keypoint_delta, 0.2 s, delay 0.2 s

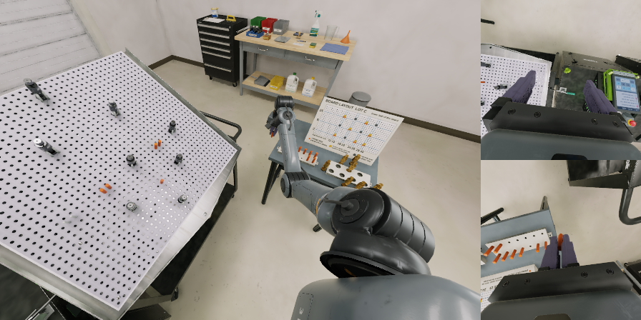R 184 619 674, -5 98 17, -85 -13 52, 10. L -325 272 -187, 0 100 0, -51 0 -86, 94. Base. Head -60 52. Camera 1610, 0 79 61, 100 0 0

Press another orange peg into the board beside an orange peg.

R396472450474494526492493514 L500500500500500500500500500 B500500500 E501500
